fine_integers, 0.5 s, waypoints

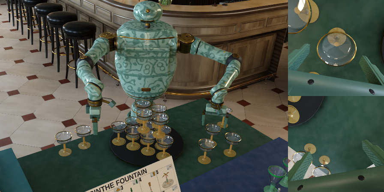R 641 -268 255, 0 0 -100, 100 3 0, 110. L 447 377 137, -2 2 -100, -27 -96 -1, 110. Base. Camera 1974 -118 1136, -88 5 -47, 4 100 3
64078,-26833,25502,21905,22491,-14,11000,44736,37684,13663,-30993,4201,311,11000,0,0,0

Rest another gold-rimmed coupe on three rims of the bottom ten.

64080,-26848,25496,21906,22493,-12,11000,44670,37496,10602,-30994,4194,307,11000,1,26,0
